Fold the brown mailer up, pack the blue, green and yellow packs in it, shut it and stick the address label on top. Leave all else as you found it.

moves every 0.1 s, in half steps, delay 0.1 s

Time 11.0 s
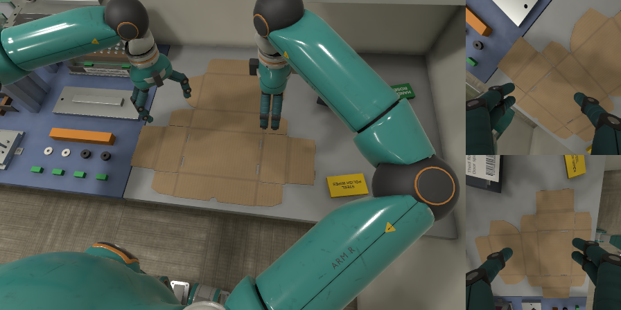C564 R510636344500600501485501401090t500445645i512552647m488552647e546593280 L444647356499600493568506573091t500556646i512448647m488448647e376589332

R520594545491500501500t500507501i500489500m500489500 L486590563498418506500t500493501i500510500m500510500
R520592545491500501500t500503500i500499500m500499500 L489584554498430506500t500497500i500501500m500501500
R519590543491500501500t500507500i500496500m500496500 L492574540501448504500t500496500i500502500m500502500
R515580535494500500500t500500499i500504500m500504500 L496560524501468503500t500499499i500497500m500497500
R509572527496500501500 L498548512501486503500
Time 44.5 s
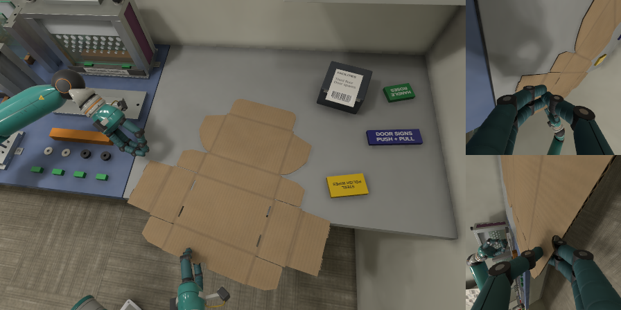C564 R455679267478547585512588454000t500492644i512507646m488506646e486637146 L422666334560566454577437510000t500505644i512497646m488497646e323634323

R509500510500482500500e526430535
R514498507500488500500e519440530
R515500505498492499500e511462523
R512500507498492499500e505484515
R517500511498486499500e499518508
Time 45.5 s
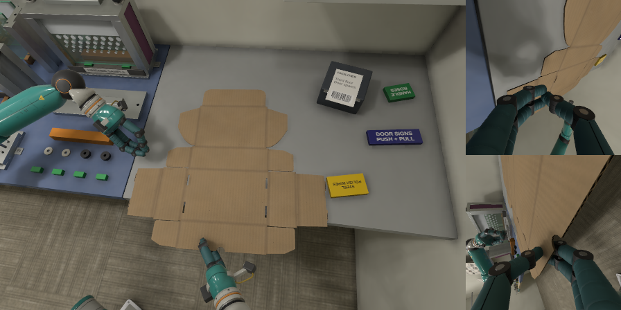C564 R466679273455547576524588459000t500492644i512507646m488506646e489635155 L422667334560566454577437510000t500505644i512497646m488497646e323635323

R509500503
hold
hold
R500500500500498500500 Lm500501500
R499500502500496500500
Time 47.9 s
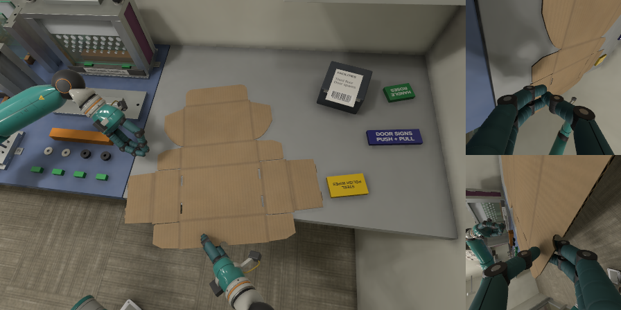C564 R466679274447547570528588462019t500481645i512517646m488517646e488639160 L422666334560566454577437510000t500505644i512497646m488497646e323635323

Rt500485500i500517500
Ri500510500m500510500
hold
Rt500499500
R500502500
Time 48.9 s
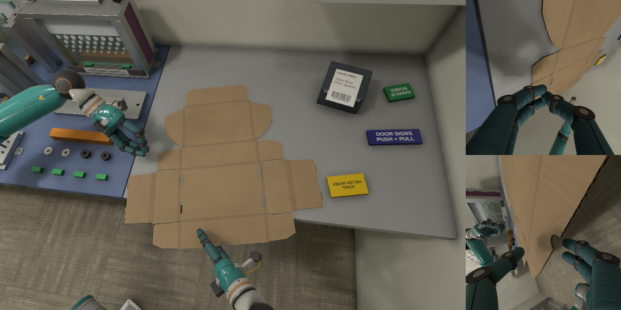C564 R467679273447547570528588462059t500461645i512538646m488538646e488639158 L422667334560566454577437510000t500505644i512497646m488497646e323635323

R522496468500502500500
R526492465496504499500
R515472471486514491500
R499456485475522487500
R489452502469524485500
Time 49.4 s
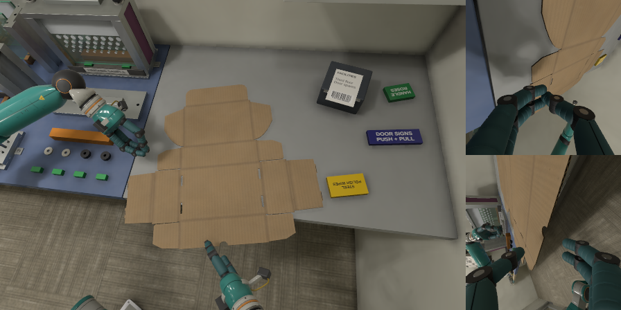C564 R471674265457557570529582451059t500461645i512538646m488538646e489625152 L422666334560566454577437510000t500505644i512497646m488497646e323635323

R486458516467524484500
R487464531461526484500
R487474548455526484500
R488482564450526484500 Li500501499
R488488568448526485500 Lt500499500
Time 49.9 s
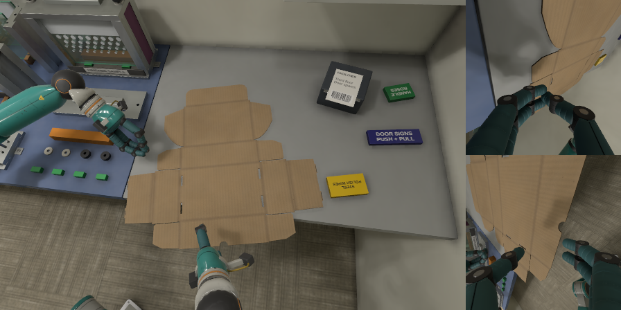C564 R468666275483585549524552418059t500461645i512538646m488538646e493615173 L422666334560566454577437510000t500505644i512497646m488497646e323635323

R488496570447524487500
R489506572446522489500
R490518569450520491500
R491524561457516491500
R492526546469510493500
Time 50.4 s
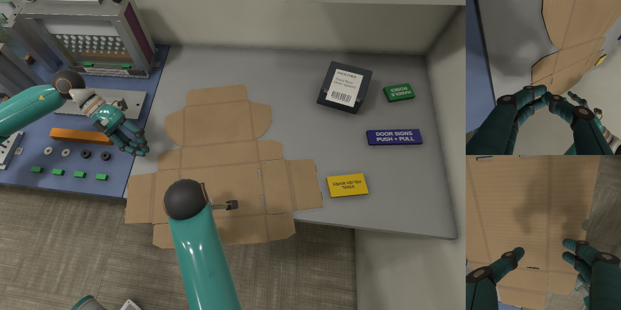C564 R466669294499600504508504400059t500461645i512538646m488538646e481614215 L422667334560566454577437510000t500505644i512497646m488497646e323635323

R495524526486506497500
R498518510496502499500
R499510502
hold
hold
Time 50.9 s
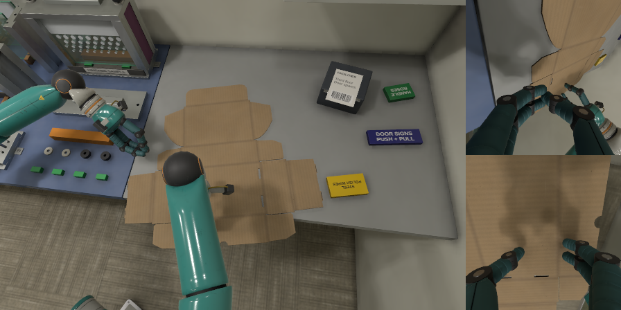C564 R465673296500600499507499400059t500461645i512538646m488538646e476616222 L422666334560566454577437510000t500505644i512497646m488497646e323635323

hold
R500504500 L498500499
R497510501 L496500501
R493514502502500501500 L493500502
R494514500506500500500 L491500501
R497510497516500497500 L494500500
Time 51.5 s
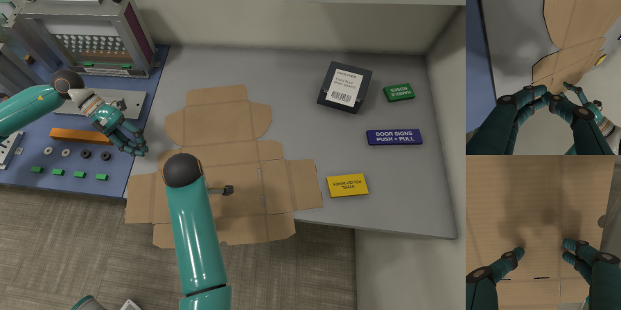C564 R464675296500600502507502400059t500461645i512538646m488538646e477617221 L421666334560566454577437510000t500505644i512497646m488497646e322635323

R498506495525500496500 L496500499
R498504493529500496500 L498500499
R498504493531500496500
R498506493531500496500
R498506493529500496500
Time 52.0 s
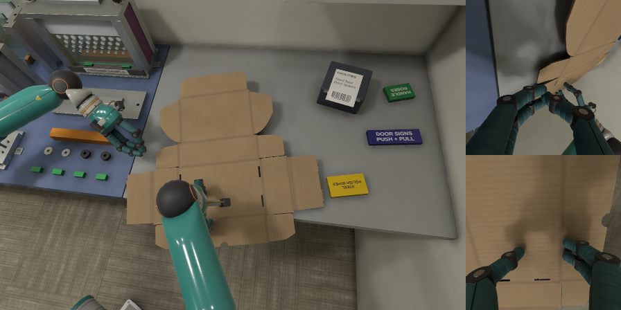C564 R464676295504596528507527404060t500461645i512538646m488538646e485619208 L420666334560566454577437510000t500505644i512497646m488497646e321635323

R498506495531500496500
R498506495531500496500i500500501m500500501
R498508495531500496500
R499508496529500496500
R499508496525500496500
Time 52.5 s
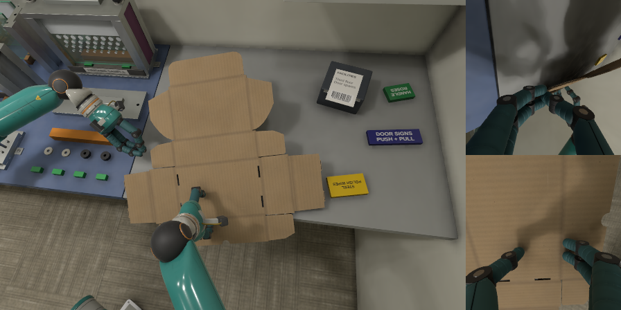C564 R464676294508584554509553416060t500461645i512538647m488538647e489623194 L420666334560566454577437510000t500505644i512497646m488497646e321635323

R499508497518500498500
Rt500499501
R499504502504500501500
Ri500501500m500501500
hold
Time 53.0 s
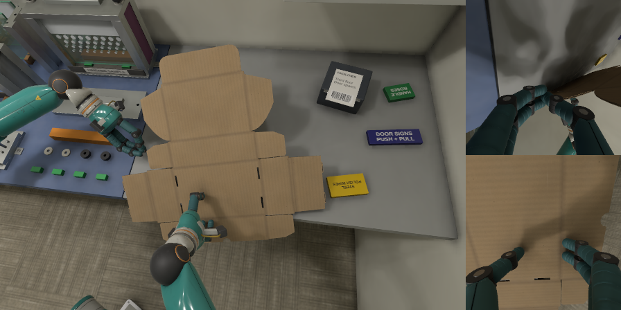C564 R463677293509579561509560421059t500461646i512538647m488538647e490625190 L420666334560566454577437510000t500505644i512497646m488497646e321635323

L502500501498500499500
L512502502495500492500
Rt500499500i500501500 L526506503492498480500
L544512503486496467500
Rt500500499m500501499 L556512505481496459500
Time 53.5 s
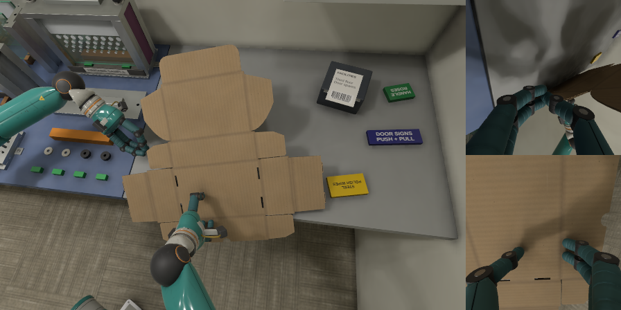C564 R463677293509579561509560421060t500461646i512538647m488538647e490625190 L426667334569553451567427516000t500505644i512497646m488497646e324640321

L562514505481496459500
Ri500501500 L562512505484496462500
L563508503490496475500
Rm500500501 L563506503496496488500
L563504503
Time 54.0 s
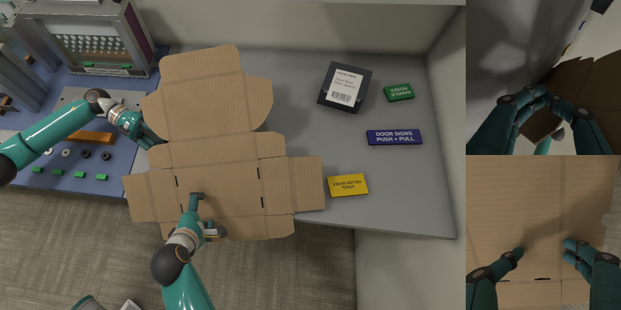C564 R463677294509579561509560421061t500461645i512538646m488539646e490625191 L443669336582526448544414527000t500505644i512497646m488497646e342647315

L560502505500496500500
R501504503m500499500 L550500503502492501500
Rt500500501 L533502501504492501500
L516502502504494501500
hold
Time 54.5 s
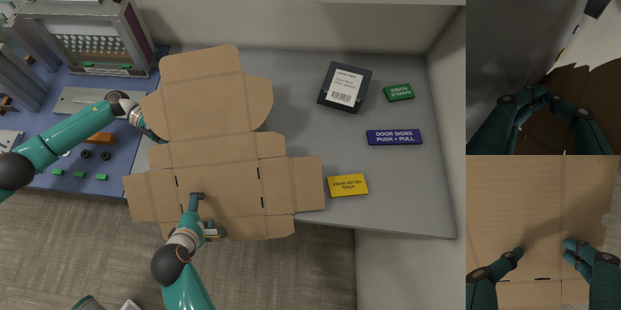C564 R463677293509579561509560421061t500461645i512538646m488539647e490625190 L454670336584526452543414528000t500505644i512497646m488497646e353643312

L501502503
Rt500501500m500499500
hold
R501504504498500499500
R501504504493500502500e499488515
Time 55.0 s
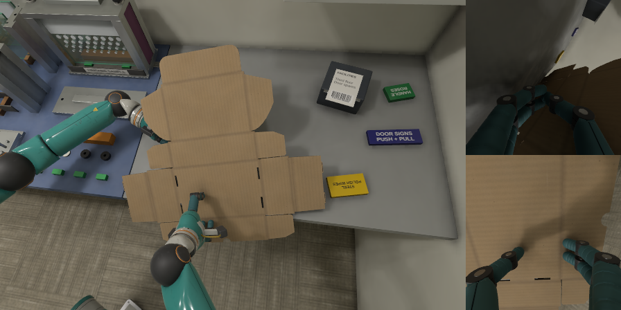C564 R463677293509579560509560420060t500461646i512538646m488539647e490625191 L455670336584527453543414528000t500505644i512497646m488497646e353643312

R502502505487500502500m500498500
R502502507478500503500
R503500510473500505500
R503500510468500506500
R504500508468500506500 Li500501500
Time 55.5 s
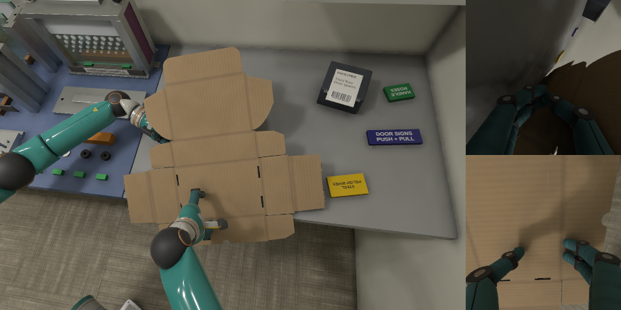C564 R463676294506589546508545411059t500462646i512539647m488537647e488620200 L455670336584527453543414528000t500505644i512497646m488497646e353644312

R504502508466500505500t500499500i500499500m500501500
R504506508466502505500t500498500
R504510508464502504500t500497500
R504514508464500504500t500496501
R504518508463500504500t500495501
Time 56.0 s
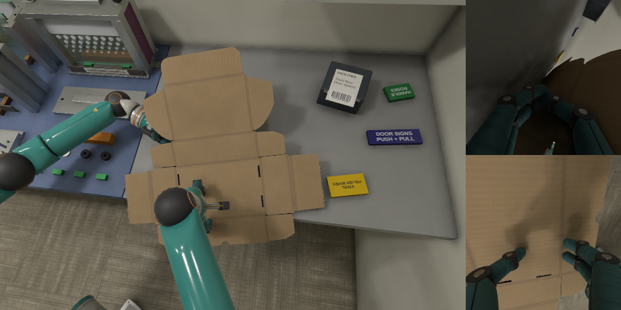C564 R464674296502599517507517402057t500464644i512538647m488538647e482617214 L454670336584527453543414528000t500505644i512497646m488497646e353644312

R502520505465502502500 L502498501502502501500
R503520503470502502500t500494502 L502494494509506503500
R502522501476500502500t500493502 L501490485520508509500t500491495i500508496m500509495
R503524499483500500500 L502486477531506515500t500482490i500515492m500517491
Rt500490503 L502484471536502517500t500479486i500519489m500521488
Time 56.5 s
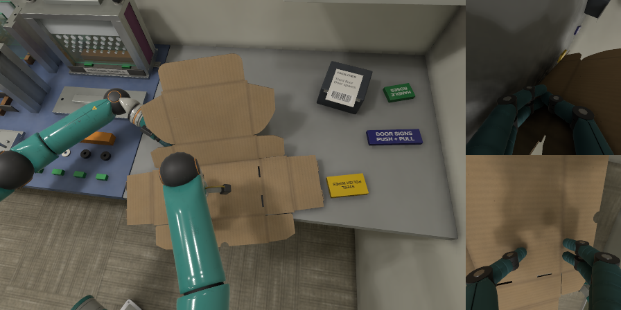C564 R463674297500600499507499400055t500466644i512538647m488538647e475616224 L454669335581536453548414517000t500503643i512498646m488496646e350642314

R502524494t500489503 L500484464539498521500i500518490m500520489
Rt500487503 L502484460541494523500t500482489
Rt500486503 L502486465534492519500t500482489
Rt500486502 L502494477520496509500
Rt500488501 L501502496498502499500
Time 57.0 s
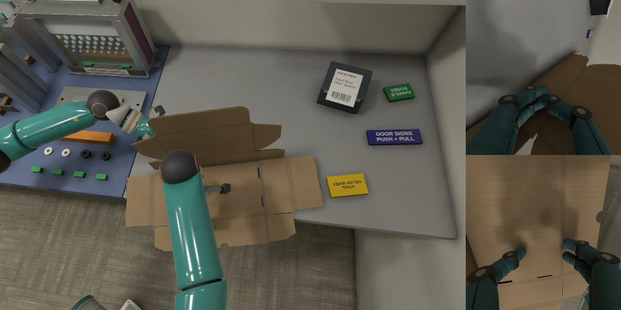C564 R464675296501600497507497400060t500461646i512538647m488538647e474616224 L454665327574563475563423491000t500500642i512499645m488498645e340635320

R502514501 L500510517476506489500t500483489i500516491m500517490
L499516532464508483500t500488493i500511494m500512494
Rt500490500 L496518541460508481500t500494497i500507497m500507497
L489518547463502480500t500500499i500502499m500502499
Rt500491500 L484518551468494482500t500504501i500498500m500499500
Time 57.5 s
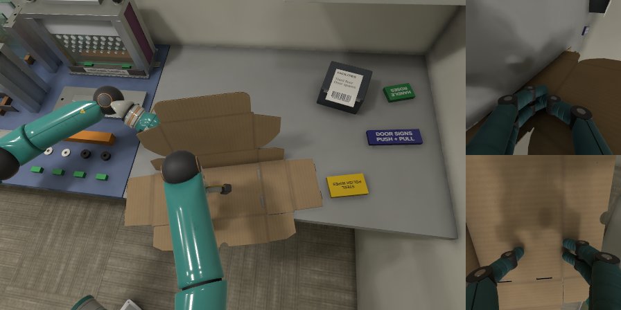C564 R464675296501600497507497400061t500460646i512538647m488538647e474616225 L453667334579543456552415510000t500501643i512498646m488498646e348641315

L480516548475490487500i500498500m500499500
L485512537484488492500
Rt500495500 L491508524491490495500t500502501
Rt500496500 L496504511496494499500t500494497i500506498m500506497
Rt500497500 L501502504t500486492i500513494m500513493
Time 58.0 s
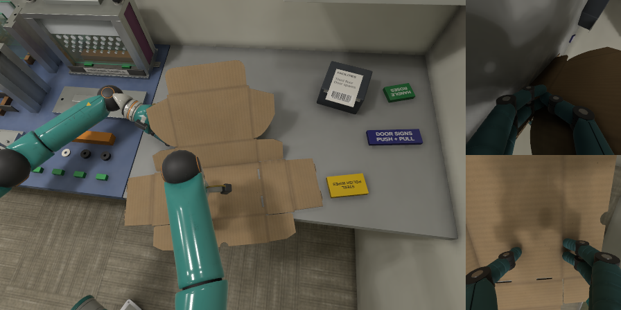C564 R464675296501600497506497400064t500457646i512538647m488538647e474616225 L449670343586527457541413528000t500503643i512497646m488497646e349643314

Rt500498500 Lt500480488i500518491m500518490
Rt500499501 Li500517491
R501510498t500501501i500496500m500496500
R501504498t500511500i500488500m500488500
R499494496497500501500t500512500i500488500m500488500 Lt500488493i500511494m500511494
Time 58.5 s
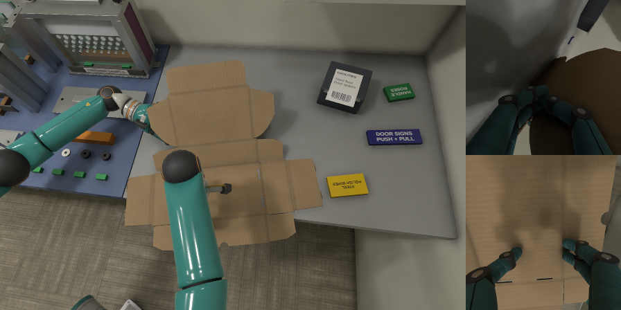C564 R464675297501600496506496400053t500462646i512532647m488531647e474616225 L449670344586528458542414529000t500500642i512500645m488499645e349643314

R497480486504500501500t500512500i500488500m500488500 Lt500494497i500506497m500506497
R492470476516500502500t500512500i500495500m500495500 Lt500500499i500501499m500501499
R487474459529500502500t500505500i500496500m500496500 Lt500505502i500498501m500498501
R484480445539498503500t500506500 Lt500504501i500498501
R480484438545498504500t500503499i500497499m500497499
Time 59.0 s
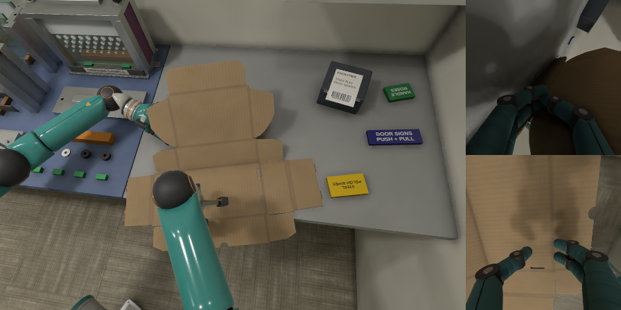C564 R461669288499599517507517402032t500474646i512523647m488523647e485615207 L450670344586528458542414529000t500503643i512497646m488497646e349643314

R478488432549498505500t500502500i500499500m500499500 Lt500503501m500499500
R480498433549498505500t500501500
R483508434551500506500
R484518437552500504500
R488522440550500503500
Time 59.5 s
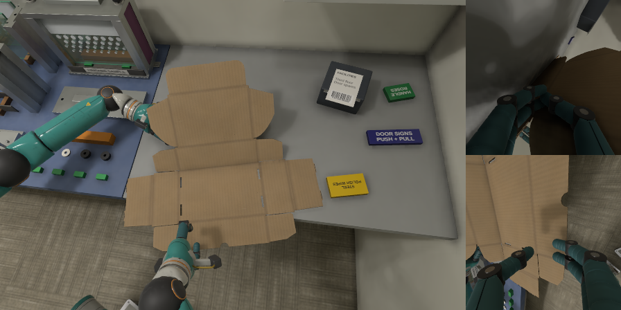C564 R456670270496576565506565424028t500477646i512522647m488522647e493617169 L450670344586528458542414529000t500504643i512497646m488497646e350643314

R488526451545498504500
R490530462541498504500
R492532474537498505500 Li500498501
R493528483527498501500
R495522492519500500500e476576455
